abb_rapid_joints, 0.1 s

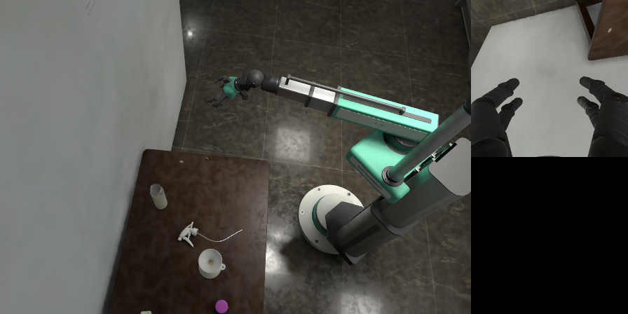R joints -35 81 106 0 -47 -90, 736 477 290, 56 39 -73, -57 82 0, 96, tips 18 -56 147, 18 56 146, -18 56 146, -18 -56 146. Torso joints 890. Camera -42 1083 1667, 30 -31 -90, -62 -79 6
MoveAbsJ [-34.9,81.1,106.2,-0.3,-46.8,-89.5], vmax, fine, tool0;
g_MoveTo 96.3;
Set_thumb [18.4,-56.0,146.8];
Set_index [18.4,56.3,146.4];
Set_middle [-18.4,56.3,146.4];
Set_ring [-18.4,-55.9,146.4];
Set_torso [889.6];

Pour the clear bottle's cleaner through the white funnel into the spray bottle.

MoveAbsJ [-38.2,79.0,103.7,0.9,-44.6,-91.2], vmax, fine, tool0;
Set_thumb [18.4,-56.2,146.7];
Set_index [18.4,55.9,146.3];
Set_middle [-18.4,55.9,146.3];
Set_ring [-18.4,-56.0,146.3];
